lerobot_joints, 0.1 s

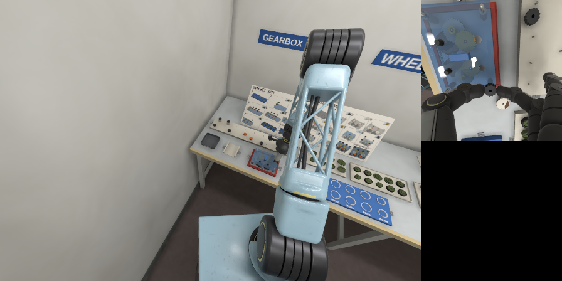R joints 17 47 -12 116 27 18 -14, 580 -261 37, 2 -2 -100, 80 -60 3, 21, tips 0 -25 158, 30 110 168, 0 19 160, -30 111 168. Torso joints 601. Base. Camera 16 199 931, 63 -3 -78, -5 -100 0
{"j1.pos": 16.6, "j2.pos": 47.1, "j3.pos": -11.7, "j4.pos": 115.9, "j5.pos": 27.3, "j6.pos": 17.7, "j7.pos": -13.7, "grip.pos": 14, "thumb_x.pos": 0.0, "thumb_y.pos": -25.4, "thumb_z.pos": 158.0, "index_x.pos": 30.3, "index_y.pos": 110.3, "index_z.pos": 168.0, "middle_x.pos": 0.0, "middle_y.pos": 18.6, "middle_z.pos": 160.2, "ring_x.pos": -30.3, "ring_y.pos": 110.8, "ring_z.pos": 167.6, "t1.pos": 600.5, "forward.pos": 0.0, "left.pos": 0.0, "turn_left.pos": 0.0}

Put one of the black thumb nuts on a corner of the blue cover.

{"j1.pos": 16.3, "j2.pos": 47.0, "j3.pos": -12.2, "j4.pos": 115.7, "j5.pos": 27.2, "j6.pos": 18.2, "j7.pos": -13.4, "grip.pos": 14, "thumb_x.pos": 0.0, "thumb_y.pos": -26.3, "thumb_z.pos": 157.8, "index_x.pos": 30.3, "index_y.pos": 110.8, "index_z.pos": 167.5, "middle_x.pos": 0.0, "middle_y.pos": 19.4, "middle_z.pos": 160.1, "ring_x.pos": -30.3, "ring_y.pos": 110.6, "ring_z.pos": 167.8, "t1.pos": 600.5, "forward.pos": 0.3, "left.pos": 0.0, "turn_left.pos": 0.0}
